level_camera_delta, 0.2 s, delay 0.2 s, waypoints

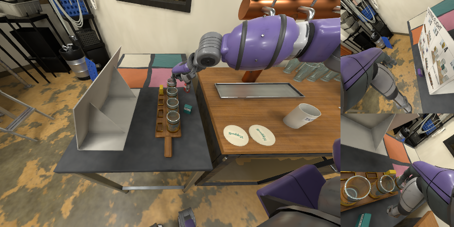R 51 326 447, 11 98 16, -72 -3 69, 40, tips 15 9 124, 15 84 125, 6 44 74, -10 41 66. L -408 142 168, 0 100 0, 34 0 -94, 96, tips 15 12 123, 21 -106 124, 4 -106 125, -13 -107 122. Base. Head -20 50. Camera 1326, 0 77 64, 100 0 0

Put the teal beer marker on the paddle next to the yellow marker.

R535503468503472494501t500500500i500500500m500500500r500500500 L501500499500500500500 B500500500 E500499
